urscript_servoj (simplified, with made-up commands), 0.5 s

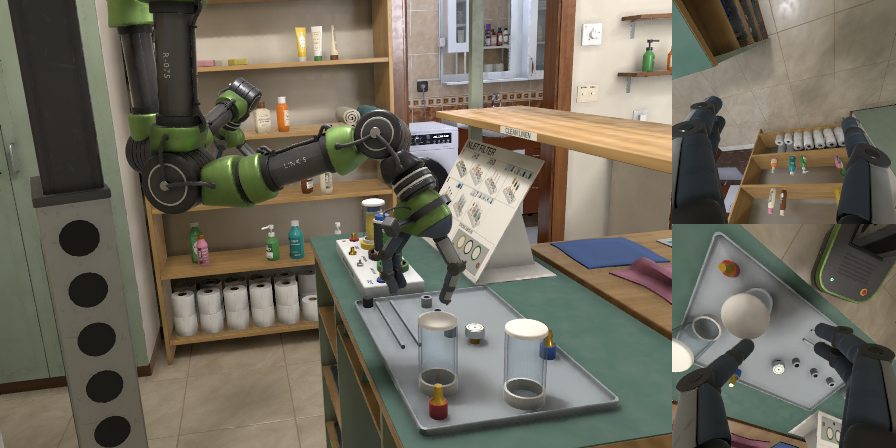R joints 41 -13 119 -15 -73 -155, 327 -468 1010, -1 5 -100, -40 92 5, 67, tips 0 -42 145, 12 42 147, -12 41 147. L joints 32 -5 119 -41 -113 -83, 344 461 1051, 17 10 -98, -78 62 -7, 126, tips 0 75 145, 12 -74 147, -12 -74 147. Torso joints 806. Base. Camera -161 -1171 1345, 43 86 -26, 89 -46 -5
right: servoj([0.7215, -0.2201, 2.0828, -0.2653, -1.2706, -2.6998])
right: rq_move(120)
right: set_thumb([0.000, -0.042, 0.145])
right: set_index([0.012, 0.042, 0.147])
right: set_middle([-0.012, 0.041, 0.147])
left: servoj([0.5541, -0.0945, 2.0827, -0.7092, -1.9677, -1.4406])
left: rq_move(0)
left: set_thumb([0.000, 0.075, 0.145])
left: set_index([0.012, -0.074, 0.147])
left: set_middle([-0.012, -0.074, 0.147])
set_torso([0.806])
set_base([0.000, 0.000, 0.0000])

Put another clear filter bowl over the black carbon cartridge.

right: servoj([0.8443, -0.1417, 1.9994, -0.2054, -1.2309, -2.8084])
right: rq_move(119)
right: set_middle([-0.012, 0.042, 0.147])
left: servoj([0.5550, -0.0951, 2.0833, -0.7093, -1.9670, -1.4411])
set_base([0.000, 0.000, -0.0002])
